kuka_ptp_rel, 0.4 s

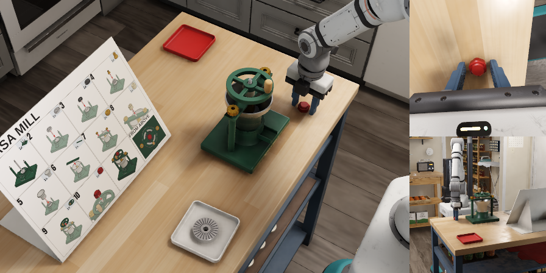R joints 25 21 123 0 36 -108, 449 -178 13, 0 0 -100, -99 12 0, 43. Torso joints 441. Base. Camera 142 834 1116, 33 -55 -77, -86 -52 0

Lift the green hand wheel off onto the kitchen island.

PTP_REL {A1 -0.23, A2 -5.06, A3 -2.00, A4 -0.11, A5 7.04, A6 14.42}
